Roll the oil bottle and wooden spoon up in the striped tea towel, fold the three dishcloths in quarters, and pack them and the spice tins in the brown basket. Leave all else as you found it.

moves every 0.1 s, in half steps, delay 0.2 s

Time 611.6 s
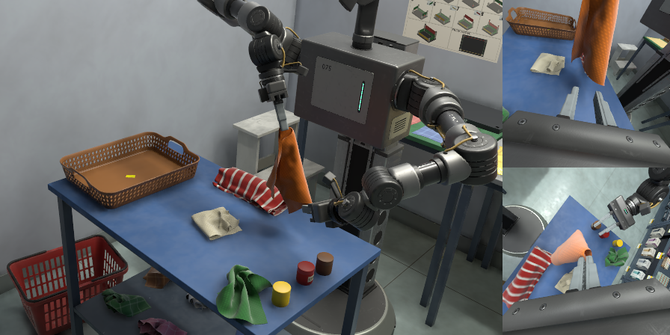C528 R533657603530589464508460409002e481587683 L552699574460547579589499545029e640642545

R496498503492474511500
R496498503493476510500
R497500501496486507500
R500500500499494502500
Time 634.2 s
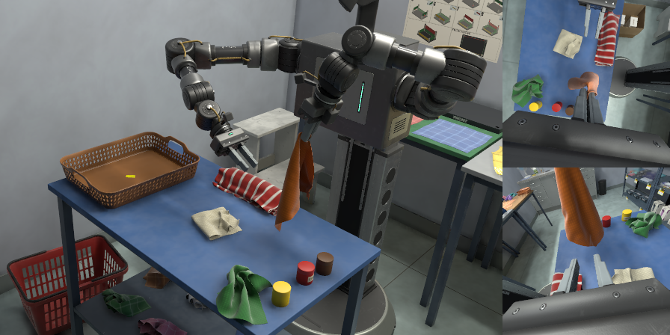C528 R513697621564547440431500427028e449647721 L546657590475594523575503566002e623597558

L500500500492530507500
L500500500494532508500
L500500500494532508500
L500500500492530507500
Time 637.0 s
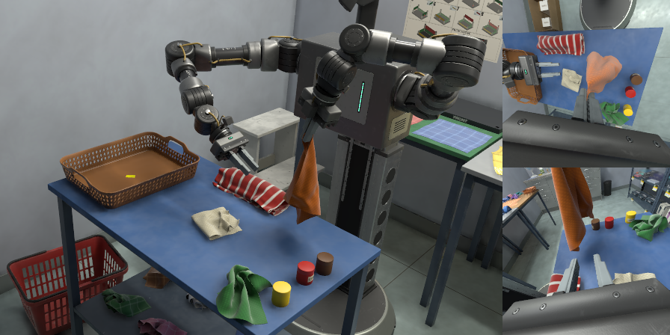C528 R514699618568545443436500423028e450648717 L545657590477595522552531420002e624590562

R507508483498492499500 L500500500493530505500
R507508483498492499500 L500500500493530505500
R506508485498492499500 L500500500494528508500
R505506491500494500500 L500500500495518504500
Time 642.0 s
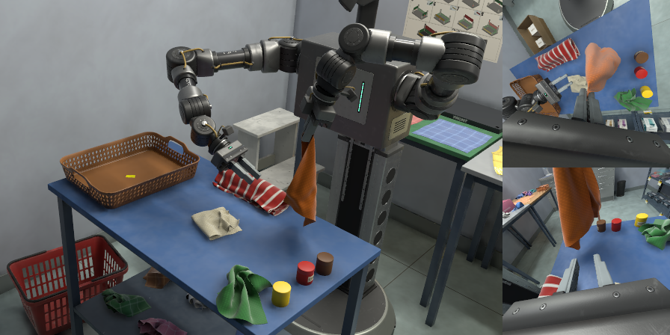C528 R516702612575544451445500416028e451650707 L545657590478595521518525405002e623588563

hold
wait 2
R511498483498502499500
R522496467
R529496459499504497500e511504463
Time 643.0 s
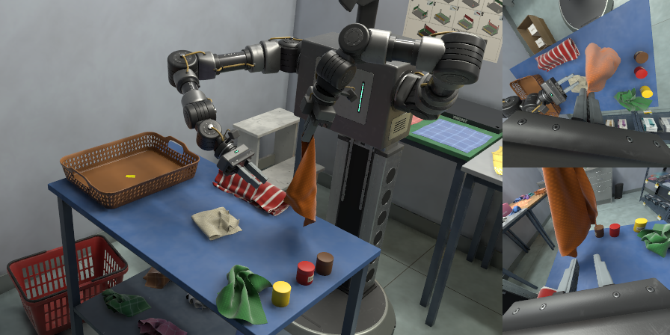C528 R522701604575542449443500418028e454651700 L545657590478595521518525405002e623588563

R526496460
R528496461499504497500
R528494461496504498500
R526496460496506498500
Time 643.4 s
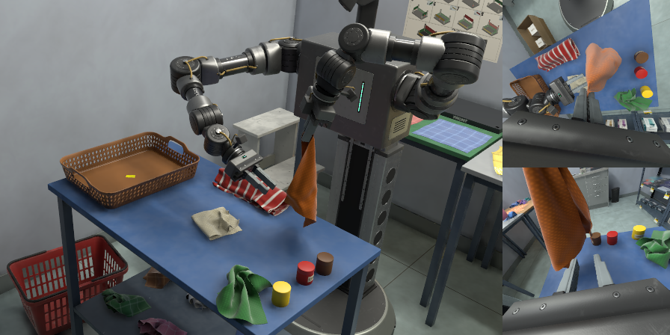C528 R528700595574540446441500419028e457654692 L545657590478595521518525405002e623588563

R525496461
R526502469
R527508476
R525514479
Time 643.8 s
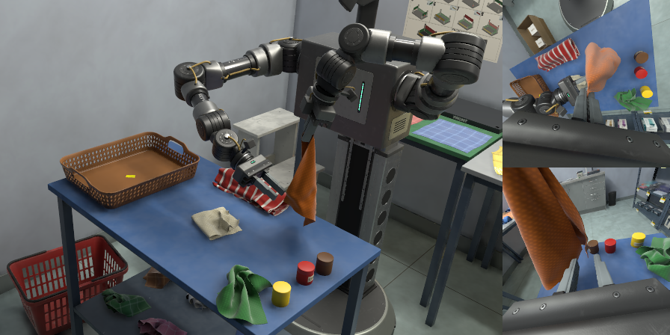C528 R533700586573538443438500421028e461656684 L545657590478595521518525405002e623588563

R523512483
R514506491
R504502497
R500500500
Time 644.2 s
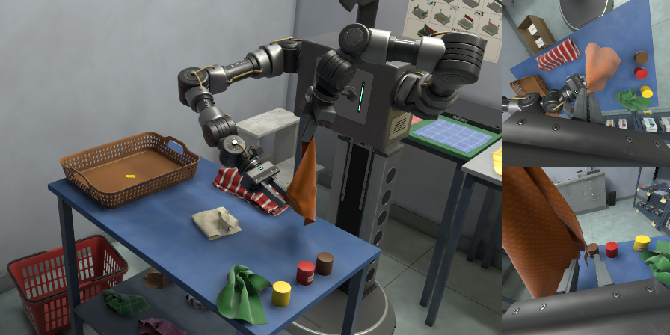C528 R539702582573538443438500421028e465658679 L545657590478595521518525405002e623588563

hold
hold
R500500500500500500472
hold
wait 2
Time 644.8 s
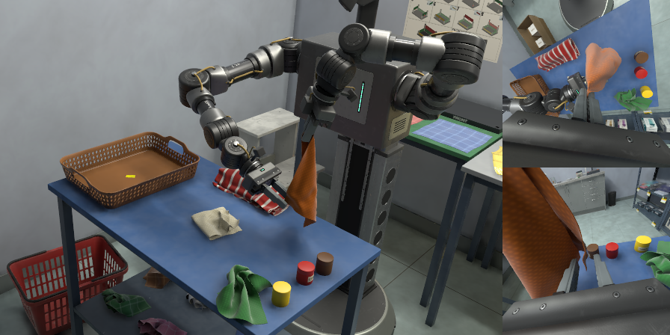C528 R539702581573538443438500421028e465658678 L545657590478595521518525405002e623588563

hold
hold
R512492516508510498500 L509500480503494499500
R523484528516520495500 L516502458506488497500
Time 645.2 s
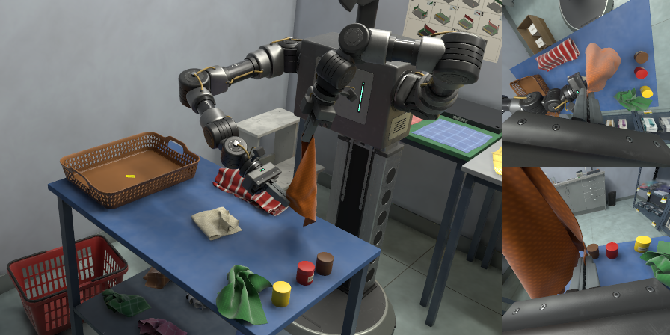C528 R539702581573538443438500421002e465659678 L545657590478595521518525405002e623588563

R528480533521526495500e488480514 L519502449509486496500e523508492
R528480533521524495500e493476505 L519502449510484494500
R527482535521524495500e494476503 L516502449508484493500
R525482534522524493500 L516504449507484495500
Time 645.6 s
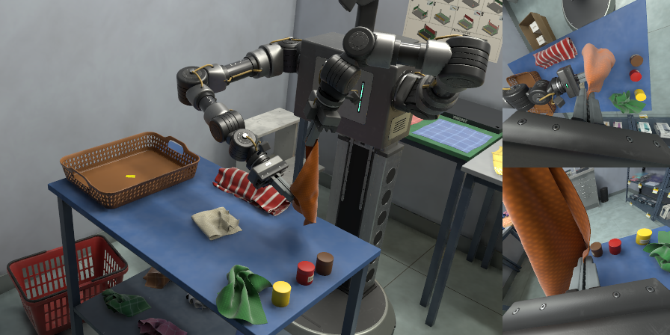C528 R543700586566542438429509430002e463657681 L548657583478595523525528407002e627590561

R526482532521524495500 L515504451507484495500
R529482531522522496500 L515504451507486495500
R531480523523520492500 L507508465503486495500
R530480512525520488500 L497512480500488496500
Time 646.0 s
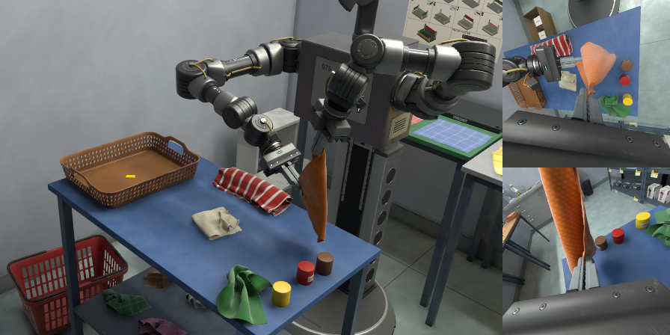C528 R549696593557549434418521446002e463651680 L551658572479594527537533413002e630592559

R530482507525520488500 L491514488498488495500
R533480506525518488500 L491514488497488496500
R533480506525518486500 L491516486497488496500
R535480507525518486500 L493516487497488496500
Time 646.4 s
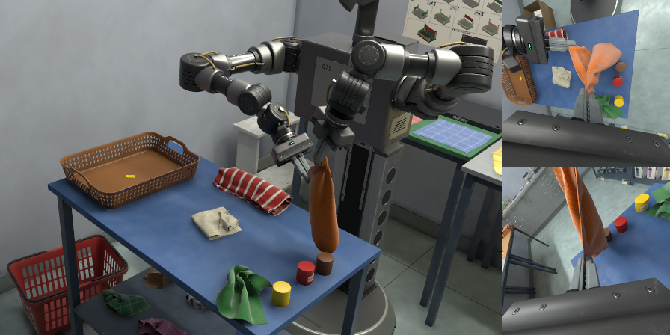C528 R555692597550557435414536464002e466643674 L551660566480594526546533418002e629593559

R533480506525518488500 L491514488497488496500
R533480506525518486500 L491514488498490495500
R532482508525518486500 L491514488498490495500
R532480508525518486500e534452475 L491514488497488496500
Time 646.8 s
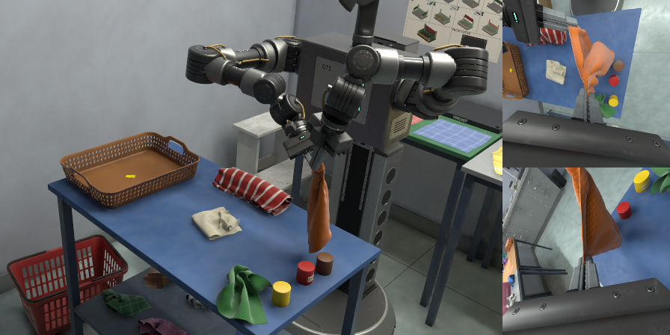C528 R562687598548564440414549484002e473634666 L549664563480595523554530422002e626595558

R533480506525520488500e537454474 L491514488497488496500
R531480505525520488500e536466476 L493514487499490497500
R529482502524518490500e531468480 L495516493499490497500
R525484495521516491500e533470481 L498518499496492498500
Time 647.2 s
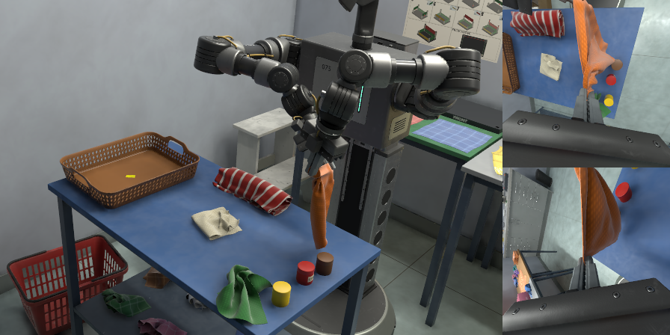C528 R569683599547570446419558506002e480624660 L547667561482596520562527426002e622596558

R523486492521516491500 L500516500496494498500
R522486493520516493500 L500516500496494498500
R523484494520516493500 L500516500497494496500
R523484494520516493500 L500516500497494496500
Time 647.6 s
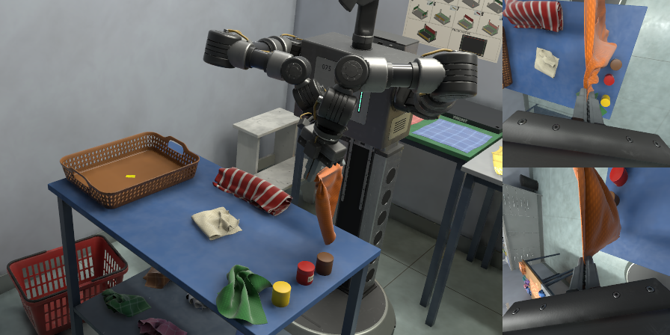C528 R575680599545575452426562526002e487618656 L547671560483597518566525429002e621597558

R522484493521516491500 L500518500496494498500
R522486493520514493500 L499516502498496499500
R514492496512508495500 L499510502
R505498498 L500502500500498500500
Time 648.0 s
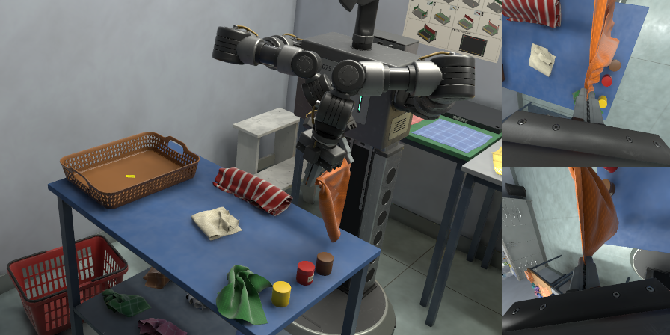C528 R580676597544579458433560544002e494615653 L547674560484598515570522432002e620599557

hold
hold
hold
hold
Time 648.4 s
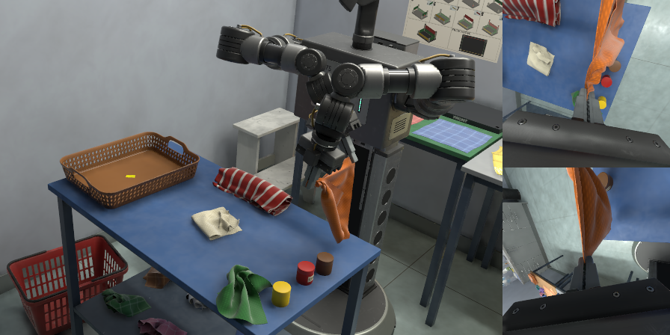C528 R582675596545580461436559549002e496614651 L547676560484598515571522433002e620600557

hold
hold
hold
hold
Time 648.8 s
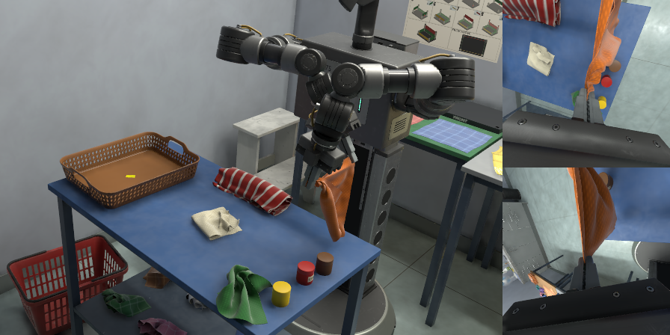C528 R582675596545580461436559549002e496614651 L547676560484598515571522433002e620600557

hold
hold
hold
hold
